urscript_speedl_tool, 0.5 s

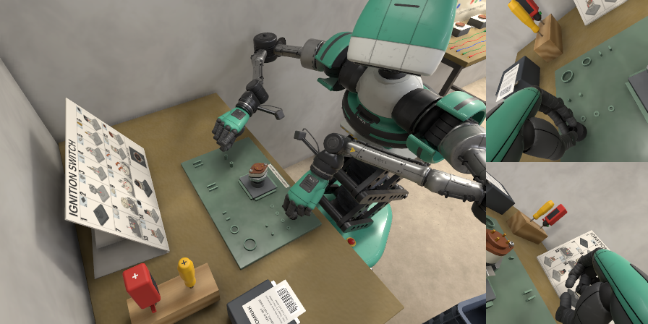R -58 635 620, -45 79 -42, -30 -57 -76, 1, tips 18 35 106, 18 59 108, 6 44 74, -10 40 66, -21 39 59. L 147 686 442, 0 100 0, 73 0 68, 2, tips 16 -39 123, 24 -59 125, 7 -54 124, -10 -43 56, -22 -42 50. Base. Camera 745, 0 74 67, 100 0 0

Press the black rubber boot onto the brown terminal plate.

speedl(in_tool([0.000, 0.000, 0.000, 0.00, 0.00, 0.00]), a=5) # right
rq_move(254) # right
set_thumb([0.000, 0.000, 0.000]) # right
set_index([0.000, 0.000, 0.000]) # right
set_middle([0.000, 0.000, 0.000]) # right
set_ring([0.000, 0.000, 0.000]) # right
set_little([0.000, 0.000, 0.000]) # right
speedl(in_tool([0.167, 0.009, -0.105, 0.00, 0.04, 0.62]), a=5) # left
rq_move(255) # left
set_thumb([0.000, 0.000, 0.000]) # left
set_index([0.000, 0.000, 0.000]) # left
set_middle([0.000, 0.000, 0.000]) # left
set_ring([0.000, 0.000, 0.000]) # left
set_little([0.000, 0.000, 0.000]) # left
set_base([0.000, 0.000, 0.000])
